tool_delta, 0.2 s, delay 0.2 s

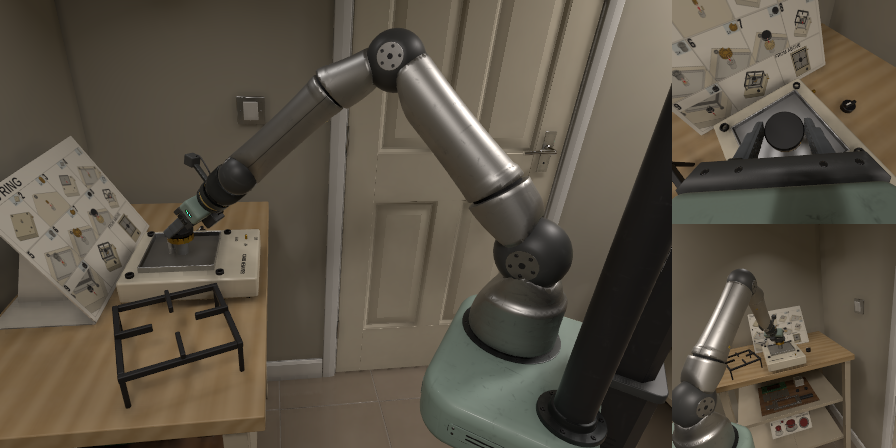R -331 453 862, -68 67 29, 38 0 92, 57. Base. Camera 582, 2 45 89, 100 -4 0

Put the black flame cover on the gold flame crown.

R497499503500500500490
